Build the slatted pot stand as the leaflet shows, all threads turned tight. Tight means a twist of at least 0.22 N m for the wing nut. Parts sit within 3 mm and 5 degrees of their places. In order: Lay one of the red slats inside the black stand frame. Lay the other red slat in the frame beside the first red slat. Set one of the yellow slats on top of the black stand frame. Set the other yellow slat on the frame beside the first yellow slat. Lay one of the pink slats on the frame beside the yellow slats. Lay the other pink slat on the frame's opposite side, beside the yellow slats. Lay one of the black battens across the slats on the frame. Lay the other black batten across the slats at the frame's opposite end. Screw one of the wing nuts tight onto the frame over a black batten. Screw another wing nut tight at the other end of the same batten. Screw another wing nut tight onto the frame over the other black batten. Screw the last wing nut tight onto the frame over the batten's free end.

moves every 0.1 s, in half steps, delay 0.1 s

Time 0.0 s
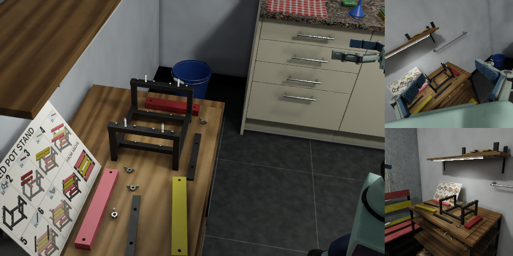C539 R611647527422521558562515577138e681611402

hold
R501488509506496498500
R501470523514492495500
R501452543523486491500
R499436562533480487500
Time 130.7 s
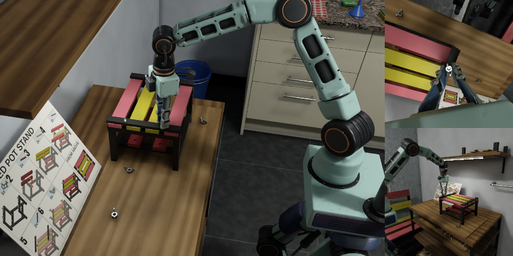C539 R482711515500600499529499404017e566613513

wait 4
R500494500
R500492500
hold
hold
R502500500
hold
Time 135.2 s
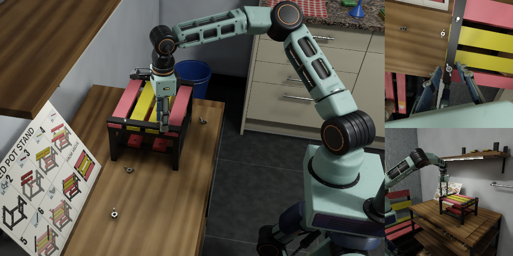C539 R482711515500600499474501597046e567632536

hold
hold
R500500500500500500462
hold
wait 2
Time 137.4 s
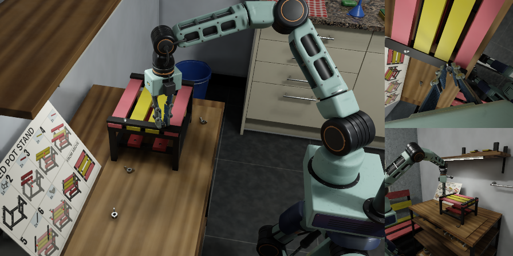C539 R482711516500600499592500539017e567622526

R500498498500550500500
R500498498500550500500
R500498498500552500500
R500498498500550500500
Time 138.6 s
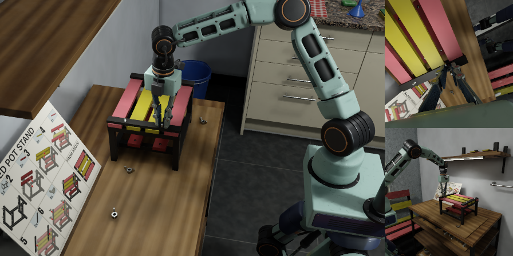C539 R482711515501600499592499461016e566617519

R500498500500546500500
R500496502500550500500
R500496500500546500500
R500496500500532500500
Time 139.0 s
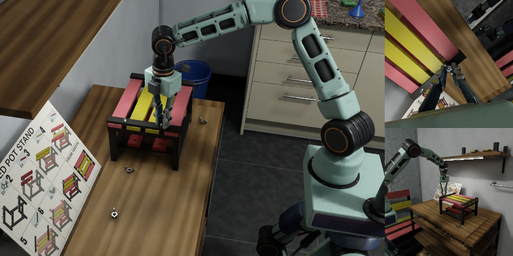C539 R482711515500600499574499433016e566615516

R500496500500520500500e500500500
R500500500500492500500
hold
hold
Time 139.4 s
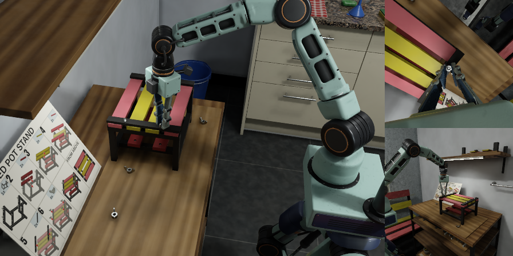C539 R482711515500600499570499429016e566616517

hold
hold
R500500500500512500500
R500500500500524500500
R500500500500520500500
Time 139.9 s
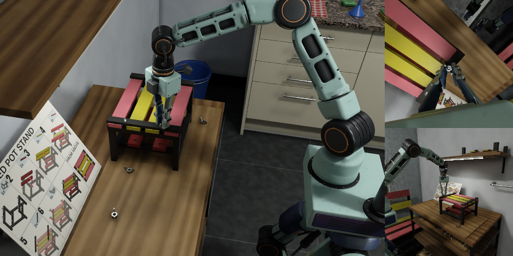C539 R482711515500600499565499424016e566615516

hold
hold
R502500500500502500540
hold
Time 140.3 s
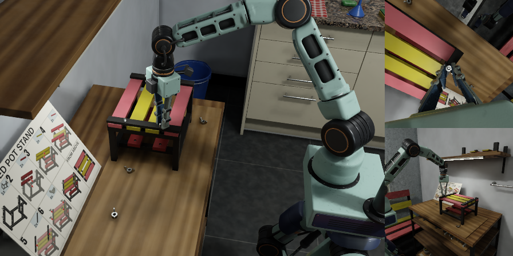C539 R482711515500600499562499422016e566615516

hold
hold
hold
hold
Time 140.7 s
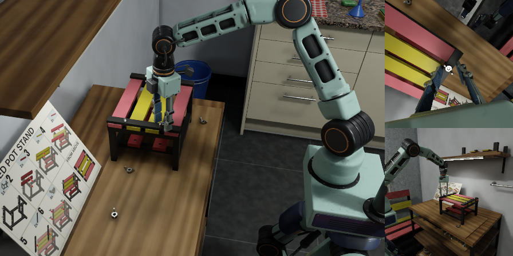C539 R482711515500600499562499421056e566615516

R498496498
R493482491500498500500
R485470476500494500500
R469480448500480500500
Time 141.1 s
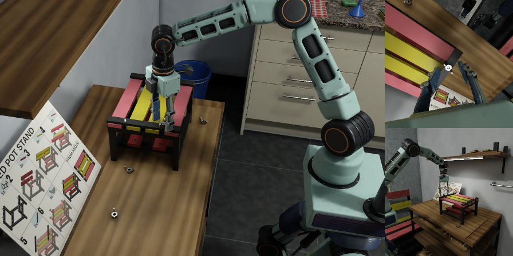C539 R481708513500600499563499422056e565614514

R453498422500462500480
R441520409500446500500
R441534405500436500500
R443546409500432502500
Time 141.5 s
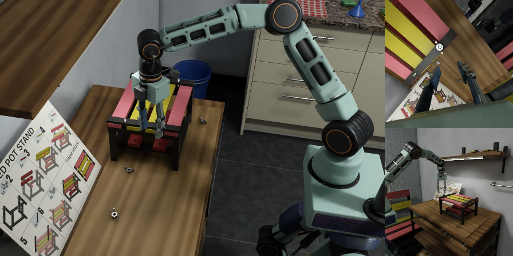C539 R471710497501600499584499446041e553622510

R445552411500430502500
R445558411500428502500
R446562415500430502500
R448570418500432502500
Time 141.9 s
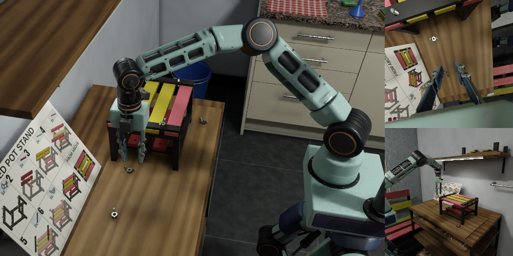C539 R459721477501600500600499497036e538635503

R454574428500440502500
R464572442498452502500
R474564461498466502500
R487548480501484504500
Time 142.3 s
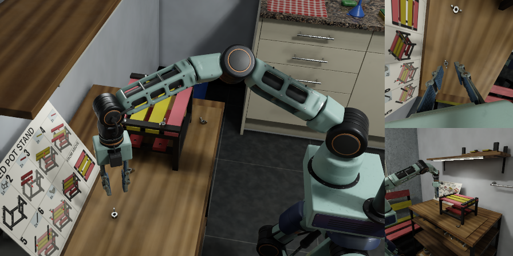C539 R450737462501600499592499538036e528650494

R495532491
R497516496498500502500
hold
R500500502500500500500
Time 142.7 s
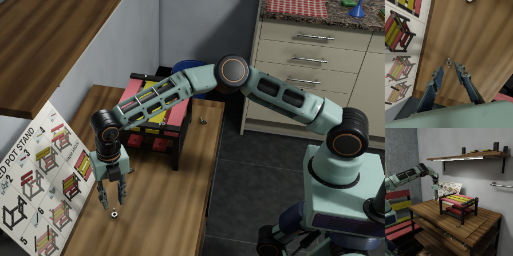C539 R449743460500600499591500542036e527652494

hold
R500502500500502500500
R500514500500510500500
R502526500500520500500
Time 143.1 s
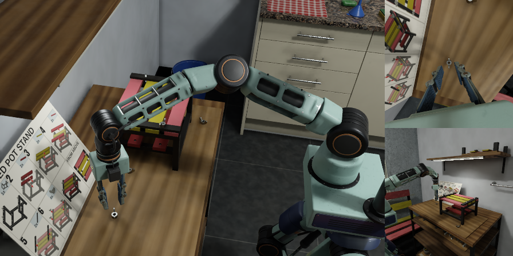C539 R449744460500600499591500541036e527652494

R502532500500528500500
R500532500500528500500
R500536500500524500500
R500534500500516500500
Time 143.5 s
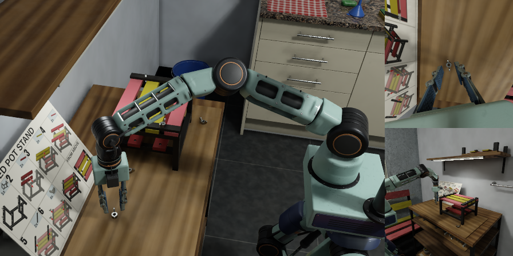C539 R449751460500600500597500522036e526655493

R500528500
R500522500500502500500
R500512500
hold
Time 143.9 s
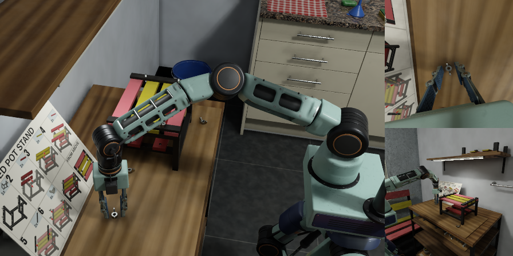C539 R449757460501600500599499517036e525657493

hold
R500500500500500500472
hold
hold
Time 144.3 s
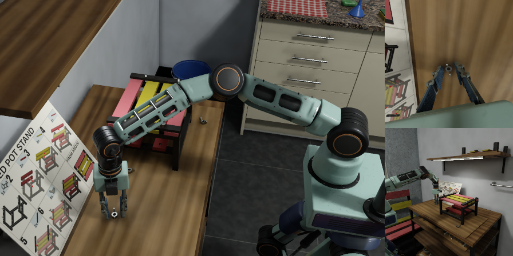C539 R449757460501600500599500517025e525657493

hold
hold
hold
hold
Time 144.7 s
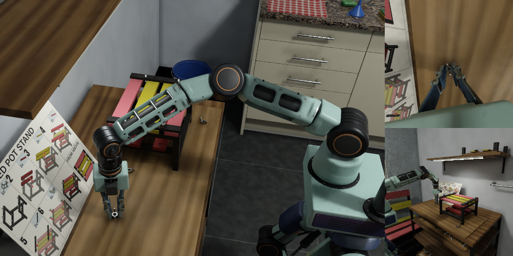C539 R449757460501600500599500517017e525657493

hold
R501476506500496500500
R502452514500488500500
R504434528500462500500
R505432540500436500500
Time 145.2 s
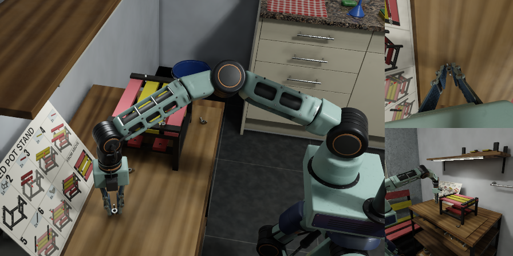C539 R449750462500600500597500525017e527653496

R504432544500422500500
R504440544500420500500
R504448544500420498500
R504452544502420498500
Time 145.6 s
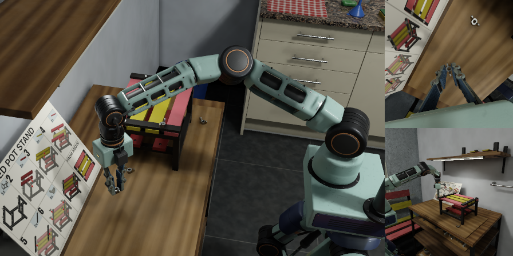C539 R450736472500600499567501574017e531648503

R504454544502420500500
R506456542500418500500
R506458544500418500500
R504460544500418500500
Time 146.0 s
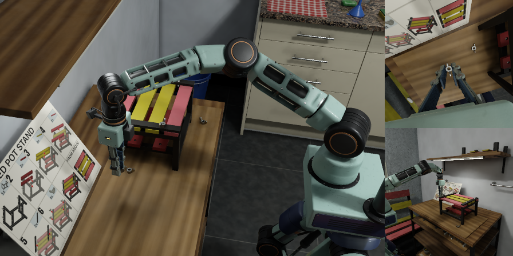C539 R451726481500600499511501599017e535646509

R504460544500420500500
R504460546500418500500
R504462546500420500500
R505462548502418500500
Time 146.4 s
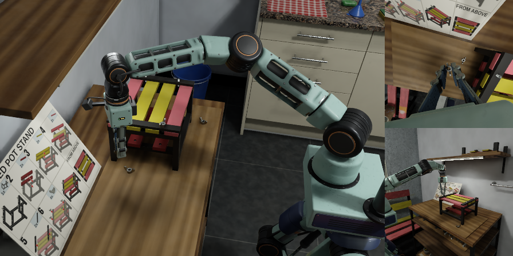C539 R452716491500600499452501588017e538645514

R505462550502418500500
R507462552502418498500
R512468555500420498500
R514472559500420500500
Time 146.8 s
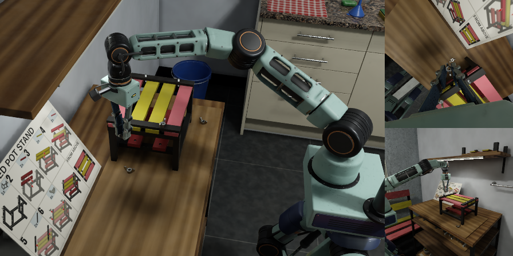C539 R453708502500600499410500544017e540645518

R514476559500430500500
R513484553500442500500
R508494543502456500500
R503500536502470500500
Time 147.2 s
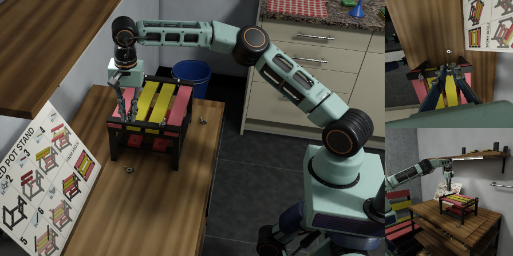C539 R456704515500600499400500496017e543645522

R493506525500484500500
R488508518
R491506507
hold
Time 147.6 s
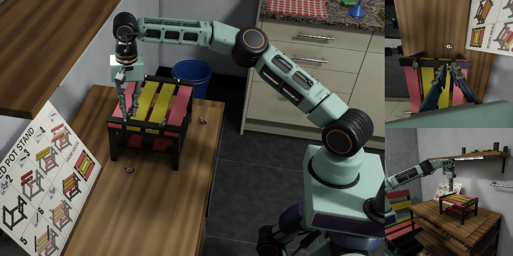C539 R455705520500600499401500485017e542647522

hold
R498500500
R494502501
R492504501
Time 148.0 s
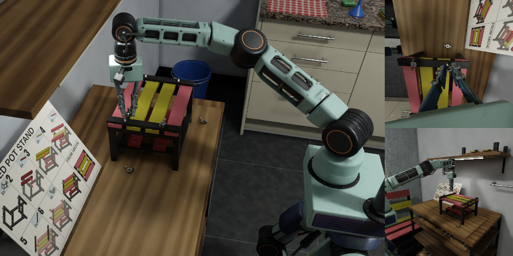C539 R454705520500600499401500486017e541648521

R490504501
R490504501502500500500
R490506501
R492508501
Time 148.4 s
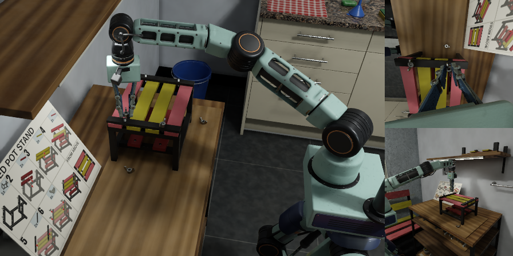C539 R452706520500600500401500486017e539649519

R496510501
R500512500
R500512500
R500512500
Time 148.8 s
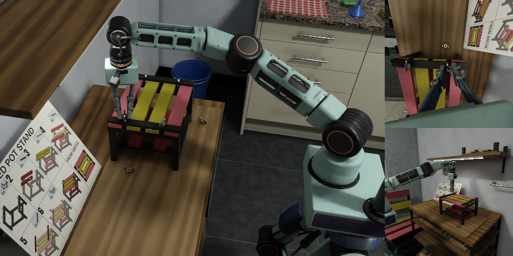C539 R452708520500600500401500486017e539650519

R500510500
R500508500
hold
hold
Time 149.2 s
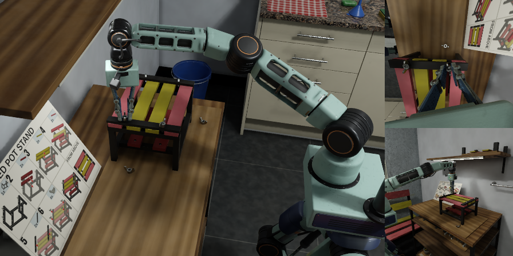C539 R452710520500600500401500486017e539651520

R498506500500546500500
R498506500500592500500
R498506500500610500500
R498506500500610500500
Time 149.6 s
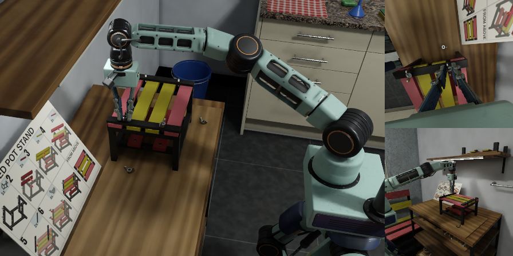C539 R452710520500600500404500530017e538650519

R498504500500608500500
R498504500500610500500
R498504500500610502500
R498504500500612502500
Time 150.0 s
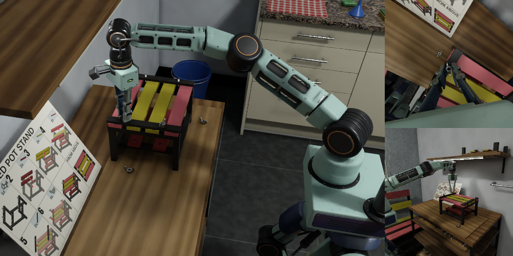C539 R451710520501600500457501590017e539648518

R498502500500610500500
R500502500500610500500
R500502500500610500500
R500502500500608500500e500498498
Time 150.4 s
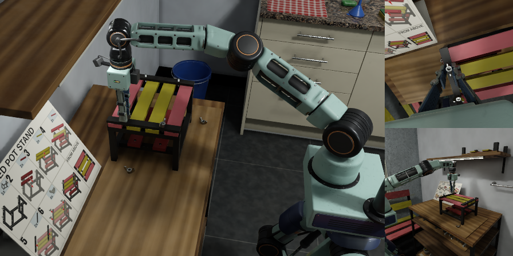C539 R451710521500600499537500593017e539646517

R500502500500610500500
R500500500500610500500
R500500500500608500500
R500500500500610500500
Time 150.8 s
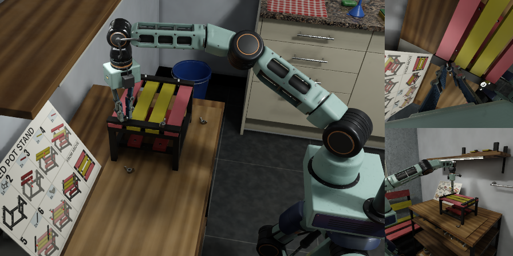C539 R452710521500600500597500525017e539645516

R500500500500608500500
R500498500500608500500
R500498500500610500500
R500498500502608502500
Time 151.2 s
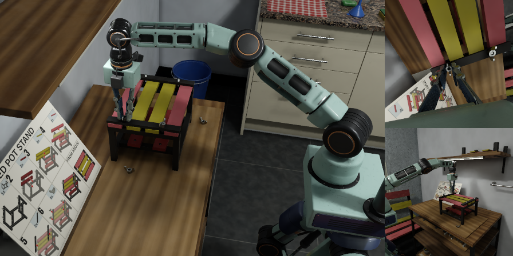C539 R452710521501600499590499456017e539643514

R500498500502610500500
R500498500500604500513
R500496500500564502500
R500498500
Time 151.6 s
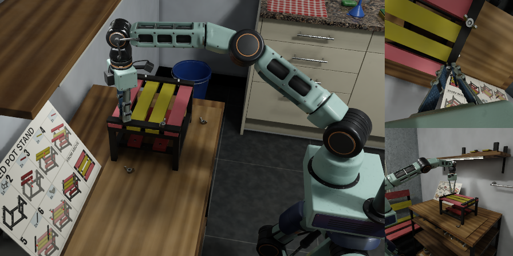C539 R452710521500600500533500406022e539641513

hold
R500500500
R500488500501500508500
R502478500504500518500
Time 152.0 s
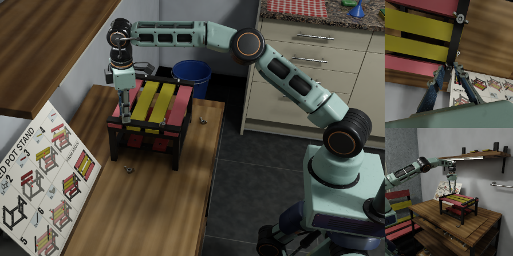C539 R452709521499600500530500405030e541639513

R508472497505500520500
R507472493502500518470
R506482483
R509496475
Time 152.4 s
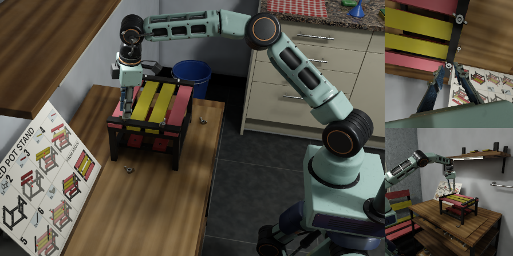C539 R453704519486599503529507405023e551628516

R507508475
R505516481
R503520490
R501520496
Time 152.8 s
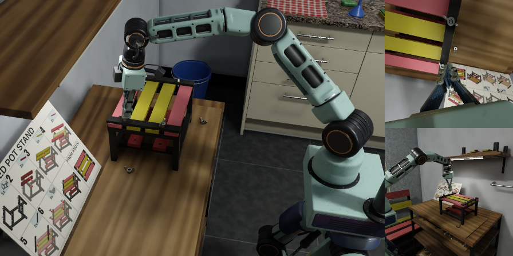C539 R454706514486599503529507405000e551627515

R502514500
hold
hold
hold
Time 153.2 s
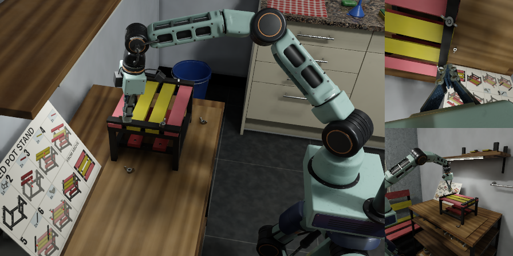C539 R454708514486599503529507405000e551627516

R474500500502472502500
R450500505506446501500
R453502523510438499500
R469500543510436501500
